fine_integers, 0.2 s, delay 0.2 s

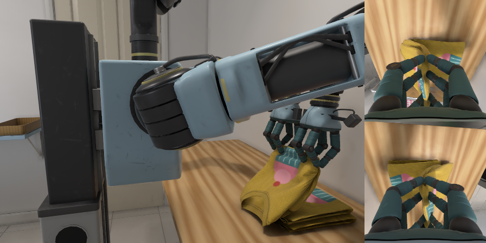R 448 -102 948, -12 0 -99, -99 0 12, 0, tips 18 -9 128, 19 6 127, -19 9 129, -19 -9 129. L 444 15 948, -12 0 -99, 99 0 -12, 0, tips 19 9 128, 19 -7 128, -19 -11 129, -19 8 128. Base. Camera 5 -548 1140, 24 96 -17, 97 -24 0
44842,-10162,94823,21572,-21568,-1283,0,1818,-935,12784,1857,589,12694,-1857,881,12865,-1857,-949,12878,44405,1457,94811,-21521,-21627,1340,13,1925,925,12840,1857,-708,12783,-1857,-1067,12936,-1857,790,12802,0,0,0

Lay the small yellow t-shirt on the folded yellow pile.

47346,-10197,92930,21507,-21467,-1537,0,1837,925,11760,1857,-2059,10887,-1857,-2085,10907,-1857,2054,10837,46899,1416,92901,-21417,-21524,1607,0,1900,-1006,11807,1857,2052,10933,-1857,2154,10812,-1857,-2146,10817,-13,17,1
